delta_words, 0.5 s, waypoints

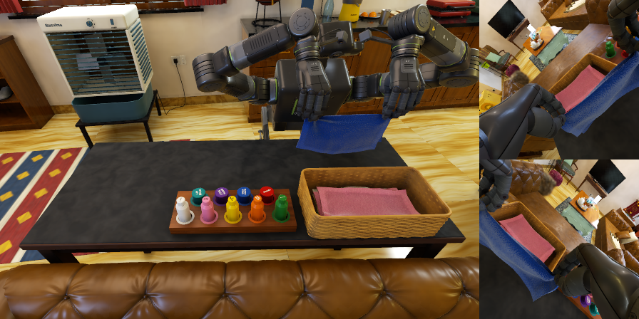R 195 341 604, 0 100 0, 19 0 -98, 0, tips 13 47 122, 18 58 126, 3 58 126, -13 50 122, -28 52 109. L 394 340 605, 0 100 0, 16 0 99, 0, tips 17 -45 121, 21 -60 126, 3 -56 125, -13 -51 122, -28 -53 109. Base. Camera 572, -1 64 77, 100 2 0

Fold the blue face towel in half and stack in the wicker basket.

R left 1 tipaway 0t507525486i502479491m502488494r500501500l500500500 L left 1 tipaway 0t503475486i499522491m501509496r500500500l500500500 B502533500
